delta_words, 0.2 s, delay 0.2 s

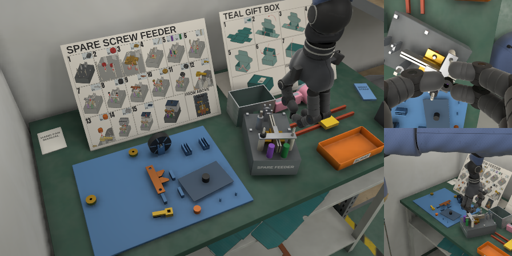R 257 550 628, -2 100 4, 43 4 -90, 5, tips 0 -16 159, 15 10 159, -15 14 160. Base. Camera 734, 0 69 73, 100 0 0

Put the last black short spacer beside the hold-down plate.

R right 12 down 30 away 1 tipaway 0 close 4t500502499m500497499 B500500500
